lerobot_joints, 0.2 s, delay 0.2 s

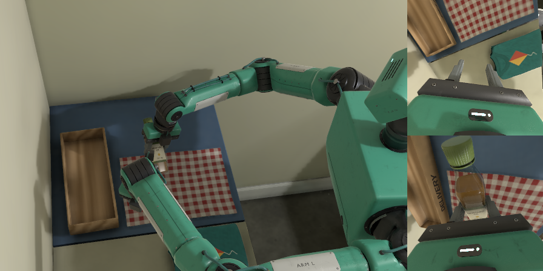R joints 35 48 -39 98 52 -87 -79, 615 -355 90, 22 3 -97, -91 -34 -22, 47. L joints 92 11 -98 75 -80 74 -52, 646 -52 225, -3 -19 -98, -91 41 -5, 54. Torso joints 707. Base. Camera 612 797 1554, -8 -64 -77, -100 6 6
{"right_j1.pos": 35.5, "right_j2.pos": 48.1, "right_j3.pos": -38.8, "right_j4.pos": 98.3, "right_j5.pos": 52.4, "right_j6.pos": -86.6, "right_j7.pos": -78.5, "right_grip.pos": 43, "left_j1.pos": 91.6, "left_j2.pos": 11.5, "left_j3.pos": -97.8, "left_j4.pos": 75.3, "left_j5.pos": -79.9, "left_j6.pos": 74.0, "left_j7.pos": -52.5, "left_grip.pos": 49, "t1.pos": 707.0, "forward.pos": 0.0, "left.pos": 0.0, "turn_left.pos": 0.0}

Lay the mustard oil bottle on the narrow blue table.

{"right_j1.pos": 31.3, "right_j2.pos": 45.0, "right_j3.pos": -35.2, "right_j4.pos": 96.4, "right_j5.pos": 63.7, "right_j6.pos": -87.7, "right_j7.pos": -72.7, "right_grip.pos": 34, "left_j1.pos": 86.8, "left_j2.pos": 7.4, "left_j3.pos": -99.6, "left_j4.pos": 68.4, "left_j5.pos": -82.5, "left_j6.pos": 67.7, "left_j7.pos": -37.8, "left_grip.pos": 37, "t1.pos": 707.1, "forward.pos": 0.0, "left.pos": 0.2, "turn_left.pos": 0.0}
